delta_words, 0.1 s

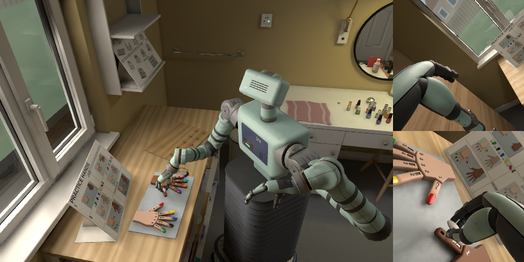R -195 1093 1041, -3 100 -1, -92 -3 -39, 10, tips 12 28 105, 17 51 105, 3 51 106. L 175 681 586, -42 91 -2, 91 42 4, 81, tips 13 10 103, 18 -89 104, 3 -90 105. Base. Camera 1930, -2 58 82, 100 3 0

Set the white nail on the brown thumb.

R near 2 tipaway 0 close 10t500505499i500497499m500498499 L right 0t500500500i500500500 B500500500
